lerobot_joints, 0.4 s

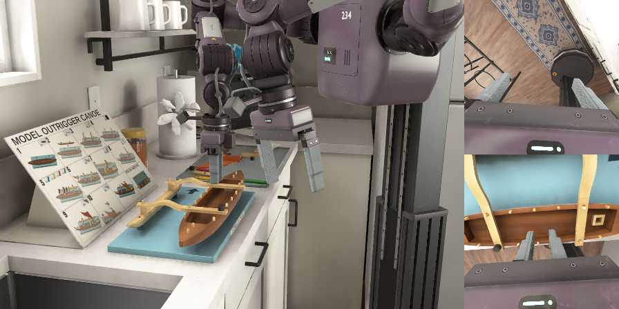R joints 97 25 -114 107 -68 0 24, 418 -75 117, 0 0 -100, -55 -83 0, 25. L joints 132 50 -141 105 -80 23 144, 425 348 234, -18 12 -98, 19 -97 -16, 110. Torso joints 891. Base. Camera 803 1086 487, -33 -91 -25, -94 34 0
{"right_j1.pos": 97.1, "right_j2.pos": 24.8, "right_j3.pos": -113.8, "right_j4.pos": 106.6, "right_j5.pos": -68.0, "right_j6.pos": 0.0, "right_j7.pos": 24.2, "right_grip.pos": 23, "left_j1.pos": 131.8, "left_j2.pos": 50.0, "left_j3.pos": -141.4, "left_j4.pos": 105.0, "left_j5.pos": -80.3, "left_j6.pos": 22.6, "left_j7.pos": 144.5, "left_grip.pos": 100, "t1.pos": 891.4, "forward.pos": 0.0, "left.pos": 0.0, "turn_left.pos": 0.0}

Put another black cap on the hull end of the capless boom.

{"right_j1.pos": 101.7, "right_j2.pos": 47.4, "right_j3.pos": -121.7, "right_j4.pos": 120.1, "right_j5.pos": -65.9, "right_j6.pos": -4.5, "right_j7.pos": 13.7, "right_grip.pos": 23, "left_j1.pos": 132.4, "left_j2.pos": 50.1, "left_j3.pos": -141.4, "left_j4.pos": 105.0, "left_j5.pos": -80.8, "left_j6.pos": 22.8, "left_j7.pos": 144.2, "left_grip.pos": 100, "t1.pos": 887.0, "forward.pos": 0.0, "left.pos": 0.0, "turn_left.pos": 0.0}
